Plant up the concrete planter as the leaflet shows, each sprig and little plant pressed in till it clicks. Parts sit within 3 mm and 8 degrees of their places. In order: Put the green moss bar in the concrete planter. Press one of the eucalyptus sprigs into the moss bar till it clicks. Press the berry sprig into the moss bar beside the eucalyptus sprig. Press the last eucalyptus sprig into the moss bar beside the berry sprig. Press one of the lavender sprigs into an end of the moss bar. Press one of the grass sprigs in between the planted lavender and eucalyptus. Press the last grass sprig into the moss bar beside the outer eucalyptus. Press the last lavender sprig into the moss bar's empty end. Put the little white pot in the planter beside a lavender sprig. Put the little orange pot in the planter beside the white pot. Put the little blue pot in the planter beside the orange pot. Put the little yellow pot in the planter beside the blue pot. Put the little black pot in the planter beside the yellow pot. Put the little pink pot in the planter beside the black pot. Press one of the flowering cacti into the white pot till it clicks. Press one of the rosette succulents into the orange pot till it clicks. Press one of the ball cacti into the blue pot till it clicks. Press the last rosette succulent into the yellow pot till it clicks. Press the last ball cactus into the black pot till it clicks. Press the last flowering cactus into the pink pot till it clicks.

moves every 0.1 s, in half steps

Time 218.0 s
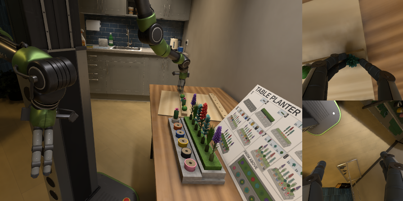C524 R430587335490593465561478424126t500425646i512574647m488574647e373500374 L565605544501600500543500590030t500524646i512478647m488478647e501510476

Lt500483494i500508497m500510497
Lt500476490i500514495m500516495
L498488500t500482493i500512496m500514496
L498476498i500513496m500514495
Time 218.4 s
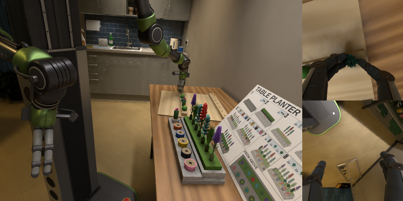C524 R430587335490593465561478424126t500425646i512574647m488574647e373500374 L565604544500600500543500590026t500521645i512478647m488478647e500510476

L498460498
L498452498
L500460498
hold
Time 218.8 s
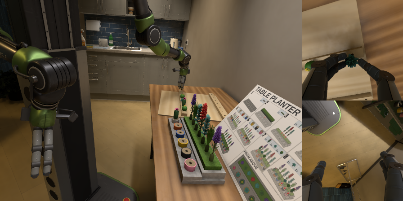C524 R430587335490593465561478424126t500425646i512574647m488574647e373500374 L565598544501600500543499590026t500521645i512478647m488478647e498511474

hold
hold
hold
L498476498
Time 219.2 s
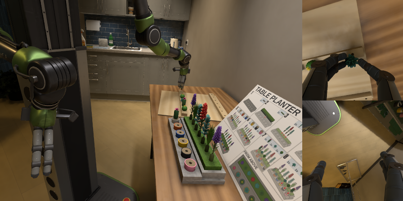C524 R430587335490593465561478424126t500425646i512574647m488574647e373500374 L565597544500600500543500590026t500521645i512478647m488478647e498511474

L496450490
L490426464498496502500
L486414434498494502500
L478420404498492502500t500483494i500514495m500515495
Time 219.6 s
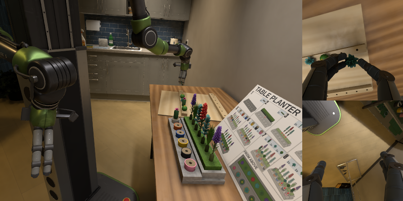C524 R430587335490593465561478424126t500425646i512574647m488574647e373500374 L564586538500600500542500591026t500521645i512478647m488478647e493514469

L474432384498492502500t500481492i500516494m500517494
L469450368498492502500t500479491i500518493m500519493
L467464362498492502500t500477491m500520493
L467476358t500478491
